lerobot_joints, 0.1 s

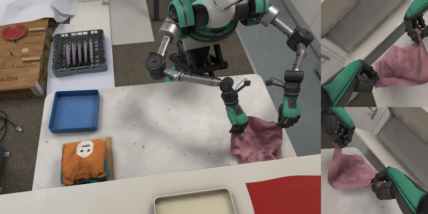R joints 93 42 -71 98 50 -67 45, 666 -116 114, 14 2 -99, 97 20 14, 0, tips 14 51 120, 25 54 125, 4 56 125, -12 51 122, -28 53 110. L joints 93 34 -69 86 54 -63 32, 698 84 115, 13 -4 -99, -94 33 -14, 0, tips 15 -53 119, 23 -55 125, 4 -55 124, -12 -52 122, -28 -54 109. Torso joints 124. Base. Camera 1049 -609 1093, -51 17 -85, 29 96 2
{"right_j1.pos": 92.7, "right_j2.pos": 42.1, "right_j3.pos": -70.8, "right_j4.pos": 97.7, "right_j5.pos": 50.1, "right_j6.pos": -67.1, "right_j7.pos": 44.7, "right_grip.pos": 0, "right_thumb_x.pos": 14.4, "right_thumb_y.pos": 51.2, "right_thumb_z.pos": 120.0, "right_index_x.pos": 24.6, "right_index_y.pos": 53.7, "right_index_z.pos": 124.8, "right_middle_x.pos": 3.6, "right_middle_y.pos": 55.8, "right_middle_z.pos": 124.5, "right_ring_x.pos": -12.2, "right_ring_y.pos": 50.7, "right_ring_z.pos": 121.7, "right_little_x.pos": -28.0, "right_little_y.pos": 52.7, "right_little_z.pos": 109.5, "left_j1.pos": 92.7, "left_j2.pos": 34.2, "left_j3.pos": -68.9, "left_j4.pos": 86.3, "left_j5.pos": 54.2, "left_j6.pos": -63.0, "left_j7.pos": 32.5, "left_grip.pos": 0, "left_thumb_x.pos": 15.3, "left_thumb_y.pos": -52.7, "left_thumb_z.pos": 118.9, "left_index_x.pos": 23.2, "left_index_y.pos": -55.1, "left_index_z.pos": 124.8, "left_middle_x.pos": 3.9, "left_middle_y.pos": -55.4, "left_middle_z.pos": 123.9, "left_ring_x.pos": -12.4, "left_ring_y.pos": -52.1, "left_ring_z.pos": 121.8, "left_little_x.pos": -28.0, "left_little_y.pos": -54.0, "left_little_z.pos": 109.2, "t1.pos": 124.4, "forward.pos": 0.0, "left.pos": 0.0, "turn_left.pos": 0.0}

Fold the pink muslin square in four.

{"right_j1.pos": 93.5, "right_j2.pos": 44.0, "right_j3.pos": -69.5, "right_j4.pos": 100.0, "right_j5.pos": 49.9, "right_j6.pos": -68.1, "right_j7.pos": 45.7, "right_grip.pos": 0, "right_thumb_x.pos": 18.6, "right_thumb_y.pos": 68.9, "right_thumb_z.pos": 109.3, "right_index_x.pos": 20.1, "right_index_y.pos": 38.5, "right_index_z.pos": 117.4, "right_middle_x.pos": 4.4, "right_middle_y.pos": 48.7, "right_middle_z.pos": 121.4, "right_ring_x.pos": -12.2, "right_ring_y.pos": 50.5, "right_ring_z.pos": 121.7, "right_little_x.pos": -27.9, "right_little_y.pos": 52.5, "right_little_z.pos": 109.5, "left_j1.pos": 94.0, "left_j2.pos": 35.3, "left_j3.pos": -68.6, "left_j4.pos": 88.7, "left_j5.pos": 53.1, "left_j6.pos": -64.0, "left_j7.pos": 34.7, "left_grip.pos": 0, "left_thumb_x.pos": 18.4, "left_thumb_y.pos": -68.1, "left_thumb_z.pos": 110.2, "left_index_x.pos": 20.1, "left_index_y.pos": -41.2, "left_index_z.pos": 118.4, "left_middle_x.pos": 4.8, "left_middle_y.pos": -49.7, "left_middle_z.pos": 121.5, "left_ring_x.pos": -12.4, "left_ring_y.pos": -52.0, "left_ring_z.pos": 121.8, "left_little_x.pos": -27.9, "left_little_y.pos": -54.5, "left_little_z.pos": 109.2, "t1.pos": 124.4, "forward.pos": 0.0, "left.pos": 0.0, "turn_left.pos": 0.0}
